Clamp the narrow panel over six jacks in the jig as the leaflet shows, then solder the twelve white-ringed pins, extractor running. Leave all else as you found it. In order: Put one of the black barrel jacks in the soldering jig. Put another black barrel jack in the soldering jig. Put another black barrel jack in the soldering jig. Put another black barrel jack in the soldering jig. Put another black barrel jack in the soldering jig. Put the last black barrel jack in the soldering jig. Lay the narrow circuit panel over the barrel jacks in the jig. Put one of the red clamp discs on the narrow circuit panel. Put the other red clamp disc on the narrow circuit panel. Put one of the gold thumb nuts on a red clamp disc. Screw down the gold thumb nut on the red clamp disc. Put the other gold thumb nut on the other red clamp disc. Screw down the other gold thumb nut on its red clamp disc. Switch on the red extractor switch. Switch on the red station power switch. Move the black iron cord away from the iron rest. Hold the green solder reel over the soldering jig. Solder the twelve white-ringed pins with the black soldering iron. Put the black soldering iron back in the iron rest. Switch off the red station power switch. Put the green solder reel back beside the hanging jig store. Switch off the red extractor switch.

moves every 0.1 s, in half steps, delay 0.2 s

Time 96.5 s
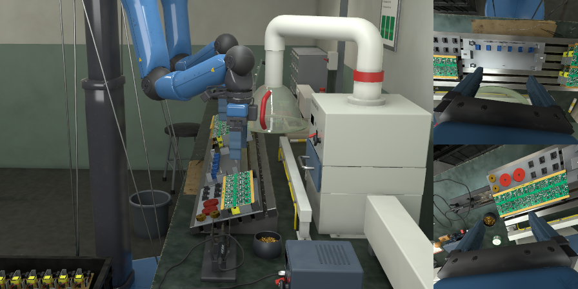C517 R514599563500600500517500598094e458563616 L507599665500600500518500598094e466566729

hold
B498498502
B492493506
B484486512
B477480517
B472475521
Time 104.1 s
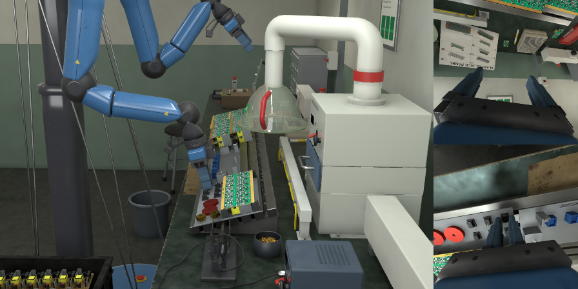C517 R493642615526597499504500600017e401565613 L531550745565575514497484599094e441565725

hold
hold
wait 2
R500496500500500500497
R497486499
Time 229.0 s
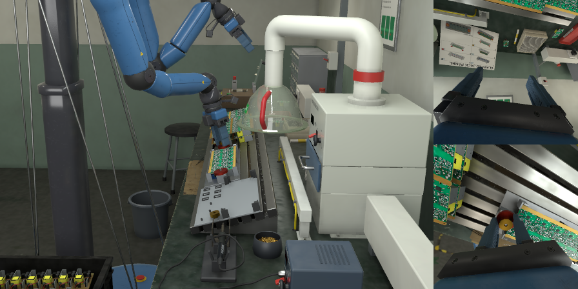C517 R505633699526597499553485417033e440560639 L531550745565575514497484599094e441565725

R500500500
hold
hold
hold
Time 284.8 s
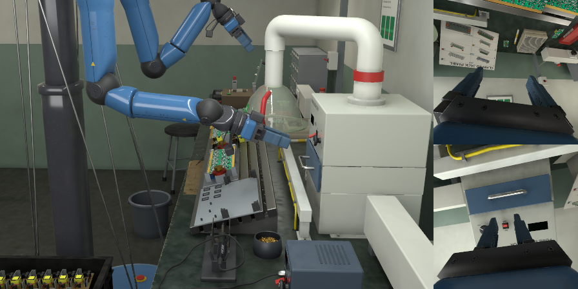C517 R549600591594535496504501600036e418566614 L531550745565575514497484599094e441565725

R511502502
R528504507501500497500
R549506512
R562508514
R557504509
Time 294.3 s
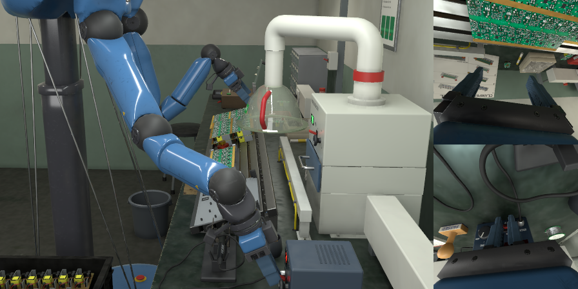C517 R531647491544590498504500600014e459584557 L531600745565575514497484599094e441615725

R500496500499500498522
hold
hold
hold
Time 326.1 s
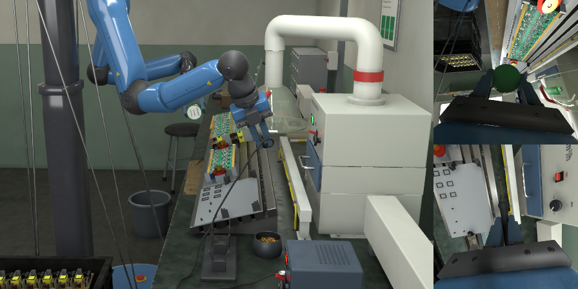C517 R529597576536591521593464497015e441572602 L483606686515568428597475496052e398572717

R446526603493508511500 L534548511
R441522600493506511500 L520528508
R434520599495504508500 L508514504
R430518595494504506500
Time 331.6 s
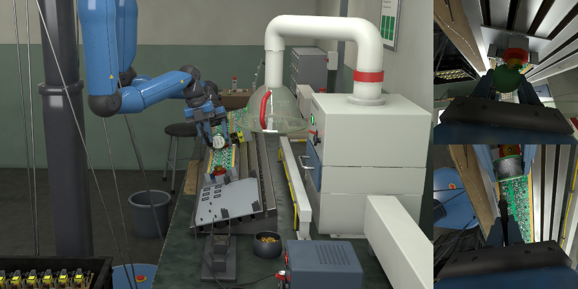C517 R492622668526597502596474495015e419575613 L501629690516568428596472496052e414575720

hold
hold
hold
hold
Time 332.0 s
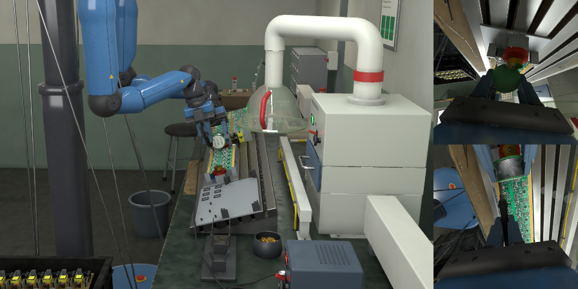C517 R492622668526597501596474495015e419575613 L501629689517568429596472496052e413575720

hold
hold
hold
hold
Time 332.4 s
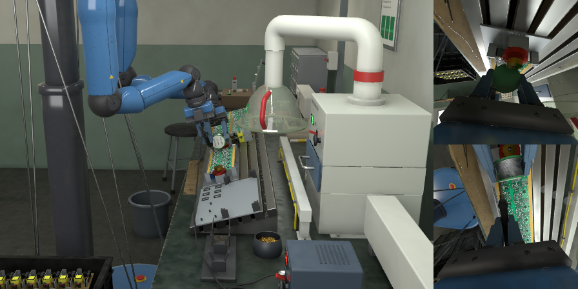C517 R492622668526597501596474495015e419575613 L501629689517568429596472496052e413575720

hold
hold
hold
hold
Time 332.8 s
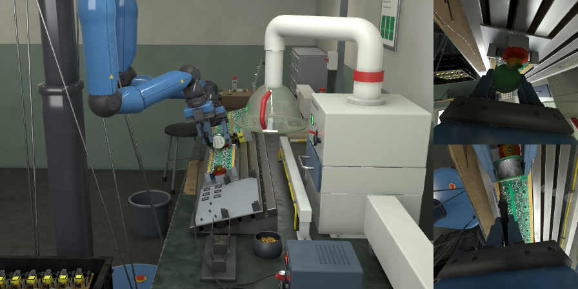C517 R492622668526597501596474495015e419575613 L501629689517568429596472496052e413575720

hold
hold
hold
hold
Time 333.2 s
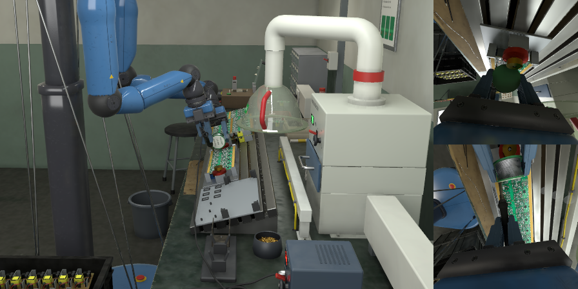C517 R492622668526597501596474495015e419575613 L501629689516568429596472496052e413575720

hold
hold
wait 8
R500496500 L499496504
R500492500 L500492506
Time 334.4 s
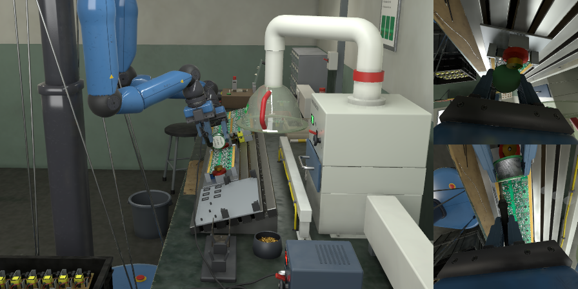C517 R492622668526597501596474495015e419575613 L501629689516568429596472496052e413575720

R504492501 L505490507
R509496501 L508492504
R507502502 L506498500
R504504501 L504504499
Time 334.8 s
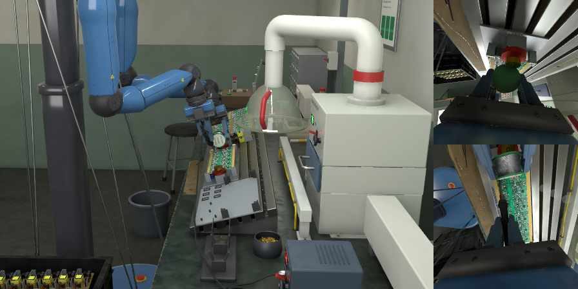C517 R493621668526597500596474495015e420575614 L502627691516568428596472496052e414575720

R502504499 L502504499
R499502498
L500498500
hold
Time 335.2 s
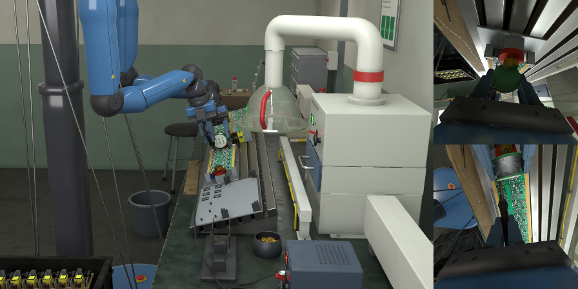C517 R494622668526597501596474495015e420575614 L502628690516568428596472496052e415575720

hold
L501498497
L501498496
L501498496
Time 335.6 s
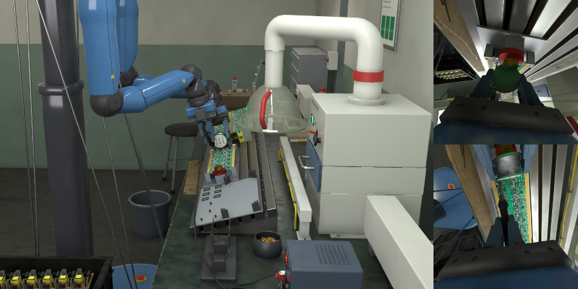C517 R494622668526596501596474495015e420575614 L503628690516568428596472496052e415575720

L499498496
hold
R500502500 L499500498
hold
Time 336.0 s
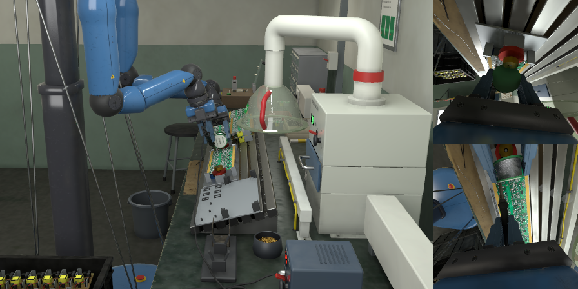C517 R494622668526596501596474495015e420575614 L502628689516568428596472496052e415575720

hold
hold
hold
hold
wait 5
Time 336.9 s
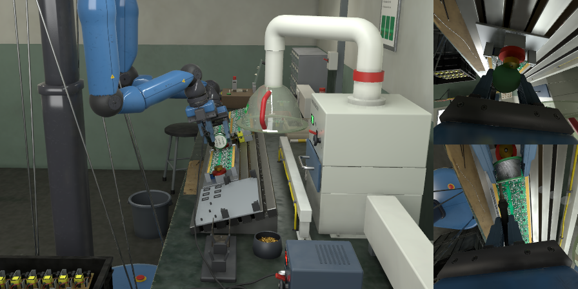C517 R494622668526596501596474495015e420575614 L502628689516568428596472496052e415575720

hold
hold
hold
hold
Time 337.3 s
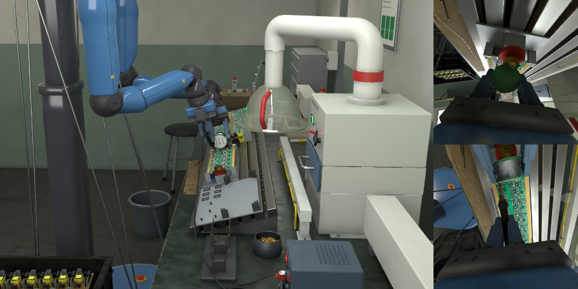C517 R494622668526596501596474495015e420575614 L502628689516568428596472496052e415575720

hold
hold
hold
hold
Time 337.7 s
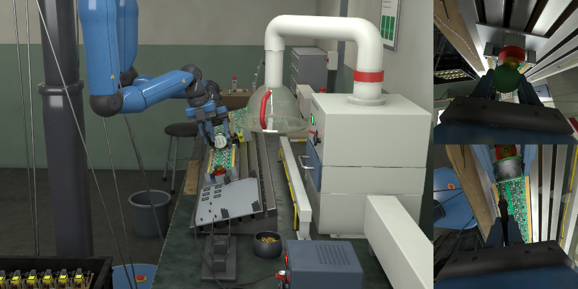C517 R494622668526596501596474495015e420575614 L502628689516568428596472496052e415575720

hold
hold
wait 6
R496490495 L499492504
R491478488 L498486507
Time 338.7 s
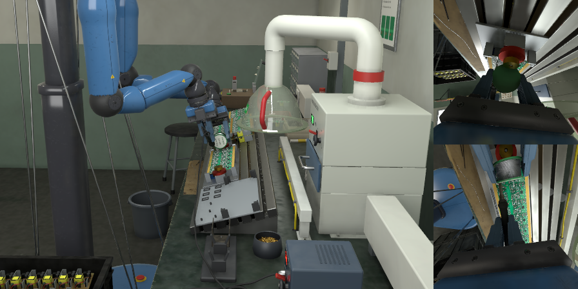C517 R494622668526596501596474495015e420575614 L502628689516568428596472496052e415575720

R489466470 L493482498
R486460450 L492478484
R486460443 L492480465
R488466449 L493484456
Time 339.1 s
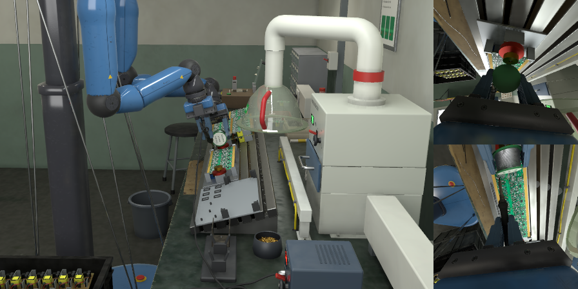C517 R492615662526597501596474495015e416575611 L502625688517568428596472496052e413575720

R492476465 L493490464
R494486479 L496492478
R498494490 L501496491
hold
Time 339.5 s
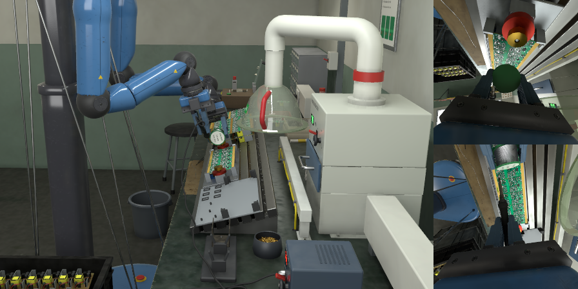C517 R489610653526597501596474495015e412575608 L501622681516568429596472496052e411574721

L500498500
hold
hold
hold
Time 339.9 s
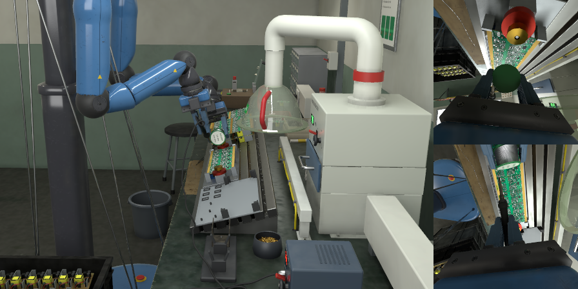C517 R490609653526597500596474495015e412575608 L501622680516568428596472496052e412574721

hold
R501506504 L503512501
R505516509 L505524502
R511532513 L506524500
R512542517 L505520496
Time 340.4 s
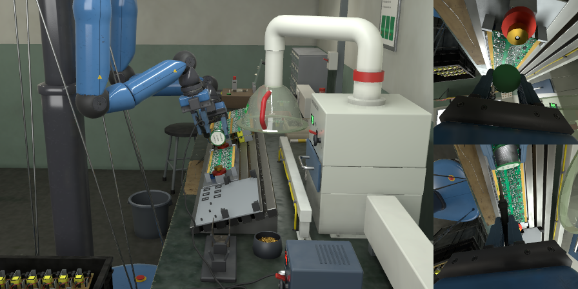C517 R490611654526597500596474495015e412575608 L501625680516568428596472496052e413575721

R511540517 L503510497
R509532514
R505522509
R501512504
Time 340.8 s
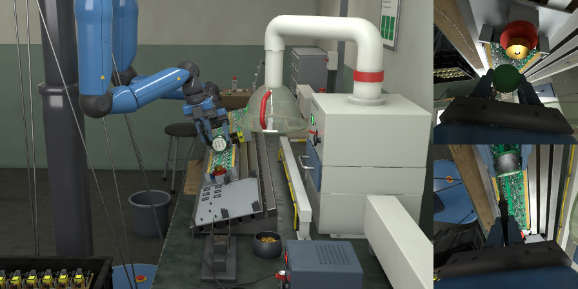C517 R492619657526597500596474495015e414575609 L502628680516568428596472496052e414575721

R501506502
hold
hold
L500500500
